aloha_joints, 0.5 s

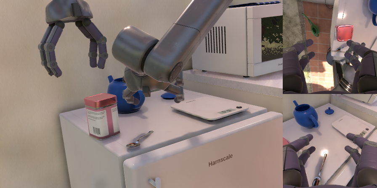R joints 111 -10 -126 96 74 -94 -125, 636 74 967, 62 -54 -56, -66 -76 1, 100, tips 22 -60 176, 22 59 176, -22 59 176, -22 -59 176. L joints 110 48 -108 72 -76 91 -63, 693 276 1071, 0 0 -100, 8 -100 0, 100, tips 22 59 176, 22 -59 176, -22 -59 176, -22 59 176. Torso joints 632. Camera -113 542 1178, 85 -47 -23, -51 -86 -9
[1.921, 0.831, -1.894, 1.261, -1.326, 1.590, -1.094, 0.66, 0.022, 0.059, 0.176, 0.022, -0.059, 0.176, -0.022, -0.059, 0.176, -0.022, 0.059, 0.176, 1.931, -0.183, -2.205, 1.668, 1.293, -1.644, -2.184, 0.66, 0.022, -0.060, 0.176, 0.022, 0.059, 0.176, -0.022, 0.059, 0.176, -0.022, -0.059, 0.176, 0.632]

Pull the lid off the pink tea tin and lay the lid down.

[1.839, 0.704, -1.901, 1.176, -1.321, 1.506, -1.023, 0.66, 0.022, 0.059, 0.176, 0.022, -0.060, 0.176, -0.022, -0.060, 0.176, -0.022, 0.060, 0.176, 1.740, -0.135, -2.341, 1.751, 0.503, -1.522, -2.295, 0.66, 0.022, -0.059, 0.176, 0.022, 0.060, 0.176, -0.022, 0.060, 0.176, -0.022, -0.060, 0.176, 0.631]
